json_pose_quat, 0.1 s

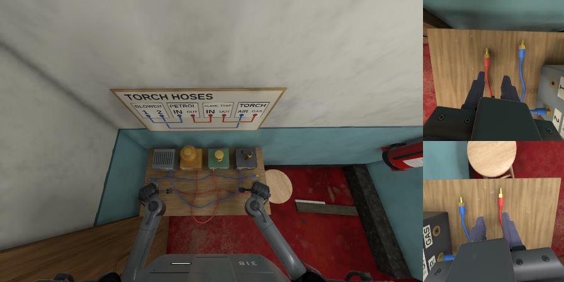R 255 -275 875, 8 -26 -96, -98 -18 -3, 32. L 247 337 874, 7 26 -96, 99 -16 3, 32. Base. Head 0 69. Camera 216 0 1757, 36 0 -93, 0 -100 0
{"right": {"position": [0.255, -0.275, 0.875], "rotation": [0.074, 0.761, -0.634, 0.114], "gripper": 0.032}, "left": {"position": [0.247, 0.337, 0.874], "rotation": [0.075, -0.753, -0.644, -0.110], "gripper": 0.032}, "base": [0.000, 0.000, 0.000], "head": [-0.002, 1.198]}

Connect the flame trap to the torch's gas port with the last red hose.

{"right": {"position": [0.246, -0.301, 0.861], "rotation": [0.100, 0.714, -0.685, 0.106]}, "left": {"position": [0.238, 0.359, 0.861], "rotation": [0.101, -0.707, -0.692, -0.107]}}
